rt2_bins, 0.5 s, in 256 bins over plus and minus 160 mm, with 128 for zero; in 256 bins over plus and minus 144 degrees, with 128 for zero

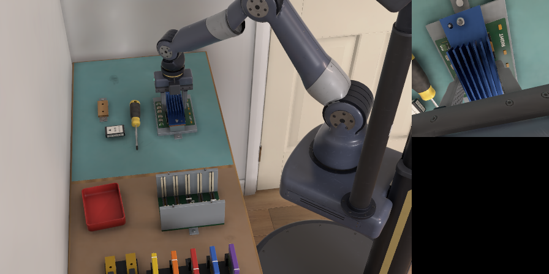R 570 73 43, 0 0 -100, -76 -65 -1, 50. Base. Camera -256 1214 1245, 38 -61 -69, -85 -53 0

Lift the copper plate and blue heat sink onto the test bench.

0 128 128 142 128 128 128 163 128 128 128
